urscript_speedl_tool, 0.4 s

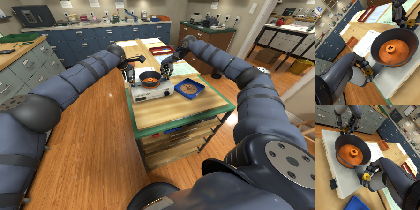R 58 357 614, 0 100 0, -84 0 55, 19, tips 15 30 124, 21 64 126, 4 64 125, -13 58 122, -27 60 109. L -153 358 543, 0 100 0, 1 0 -100, 19, tips 15 -30 124, 22 -65 125, 4 -63 125, -13 -58 121, -28 -61 109. Base. Head -28 46. Camera 1287, 0 72 69, 100 0 0

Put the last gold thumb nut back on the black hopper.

speedl(in_tool([-0.010, -0.005, 0.002, 0.00, 0.00, 0.00]), a=5) # right
rq_move(243) # right
set_thumb([0.000, 0.000, 0.000]) # right
set_index([0.000, 0.000, 0.000]) # right
set_middle([0.000, 0.000, 0.000]) # right
set_ring([0.000, 0.000, 0.000]) # right
set_little([0.000, 0.000, 0.000]) # right
speedl(in_tool([0.010, -0.006, 0.001, 0.00, 0.00, 0.00]), a=5) # left
rq_move(244) # left
set_thumb([0.000, 0.000, 0.000]) # left
set_index([0.000, 0.000, 0.000]) # left
set_middle([0.000, 0.000, 0.000]) # left
set_ring([0.000, 0.000, 0.000]) # left
set_little([0.000, 0.000, 0.000]) # left
set_base([0.000, 0.000, 0.000])
set_head([0.00, 0.00])
